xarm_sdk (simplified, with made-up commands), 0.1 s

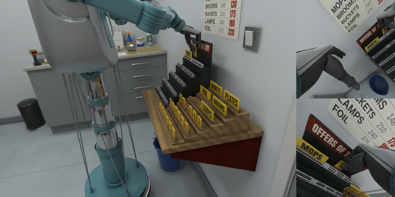R 556 -42 270, 16 -1 -99, 98 -8 16, 0, tips 15 40 125, 16 55 126, 7 44 66. L 432 221 397, 0 0 -100, -100 0 0, 96, tips 15 12 123, 21 -106 124, 4 -106 125. Base. Camera 164 -1015 479, 11 90 -42, 98 -16 -9
right.set_servo_cartesian([555.5, -41.8, 269.6, 171.0, 0.0, 85.5])
right.set_gripper_position(0)
right.move_thumb(14.8, 40.2, 124.8)
right.move_index(16.3, 54.8, 125.8)
right.move_middle(6.7, 43.7, 66.5)
left.set_servo_cartesian([432.3, 220.6, 397.3, 180.0, 0.1, -90.0])
left.set_gripper_position(850)
left.move_thumb(15.2, 12.0, 123.1)
left.move_index(21.2, -105.7, 124.2)
left.move_middle(4.1, -106.2, 125.3)
base.move(0.0, 0.0, 0.0)

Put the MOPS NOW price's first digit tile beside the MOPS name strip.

right.set_servo_cartesian([558.8, -34.3, 261.6, 170.7, -0.2, 85.6])
right.move_thumb(15.2, 47.4, 122.6)
right.move_index(17.4, 47.9, 123.6)
right.move_middle(6.6, 43.7, 66.3)
left.set_servo_cartesian([432.2, 220.2, 397.7, 180.0, 0.0, -90.0])
